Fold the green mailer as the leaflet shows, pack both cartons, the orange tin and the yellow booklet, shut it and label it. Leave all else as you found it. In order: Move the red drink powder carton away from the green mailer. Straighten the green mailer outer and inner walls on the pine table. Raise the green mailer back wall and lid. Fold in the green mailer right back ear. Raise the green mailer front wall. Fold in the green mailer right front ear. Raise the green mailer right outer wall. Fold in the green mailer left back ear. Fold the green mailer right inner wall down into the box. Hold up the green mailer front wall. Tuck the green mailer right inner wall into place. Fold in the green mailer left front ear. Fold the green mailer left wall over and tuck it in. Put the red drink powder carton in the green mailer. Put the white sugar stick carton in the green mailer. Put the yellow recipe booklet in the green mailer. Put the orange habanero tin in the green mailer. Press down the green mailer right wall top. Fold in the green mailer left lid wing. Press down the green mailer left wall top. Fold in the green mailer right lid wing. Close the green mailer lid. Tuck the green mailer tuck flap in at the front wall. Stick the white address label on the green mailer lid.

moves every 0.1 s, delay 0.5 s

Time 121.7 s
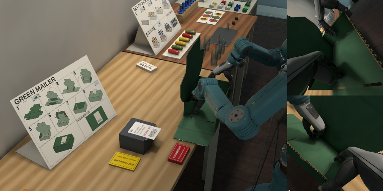C534 R593750641513598485407518532083t516500625i521593628m505603625e669728672 L559760610481598498508500400000t518462625i520450623m504452622e586706518

R500503502500499500500t499498500i501507498m498501500
R499503503501498500500t499493499i500508497m498502500
R499502503501497500500t499491499i500509497m498503500
R500502504500496501500t499492499m498504500
R502502507501489501500t499494498m497505500
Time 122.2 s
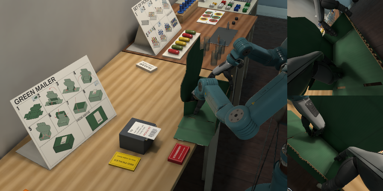C534 R593750642515598487407518533085t516499625i521595627m506603625e668727672 L559760610482598498508500400000t518462624i520450624m504452622e586706518

R504502509502481502500
R504502511503477502500t500499500m497504500
R503501511503478502500m497503500
R502501508501486501500t500501501
